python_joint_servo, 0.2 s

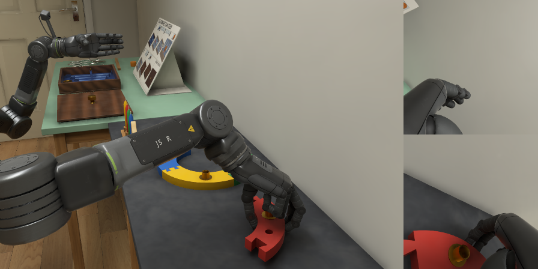R joints 138 64 -114 80 65 -72 54, 648 -529 832, 1 -13 -99, 80 -59 8, 44, tips 15 17 124, 24 76 125, 6 76 125, -10 42 56, -22 42 51. L joints 66 45 -1 121 70 -55 99, 568 201 1072, 29 -95 9, -96 -29 -2, 96, tips 15 12 123, 21 -106 124, 4 -106 125, -13 -107 122, -28 -104 102. Torso joints 79. Camera 244 -996 1255, 45 81 -38, 87 -49 0
right.servo_j([2.417, 1.116, -1.987, 1.403, 1.133, -1.250, 0.939])
right.gripper.move(0.044)
right.move_thumb(0.015, 0.017, 0.124)
right.move_index(0.024, 0.076, 0.125)
right.move_middle(0.006, 0.076, 0.125)
right.move_ring(-0.010, 0.042, 0.056)
right.move_little(-0.022, 0.042, 0.051)
left.servo_j([1.152, 0.790, -0.015, 2.106, 1.219, -0.964, 1.728])
left.gripper.move(0.096)
left.move_thumb(0.015, 0.012, 0.123)
left.move_index(0.021, -0.106, 0.124)
left.move_middle(0.004, -0.106, 0.125)
left.move_ring(-0.013, -0.107, 0.122)
left.move_little(-0.028, -0.104, 0.102)
torso.move(0.079)

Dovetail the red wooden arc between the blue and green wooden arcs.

right.servo_j([2.466, 1.088, -2.009, 1.424, 1.188, -1.233, 0.880])
right.gripper.move(0.029)
right.move_thumb(0.016, 0.039, 0.119)
right.move_index(0.023, 0.064, 0.123)
right.move_middle(0.005, 0.066, 0.122)
right.move_little(-0.021, 0.042, 0.051)
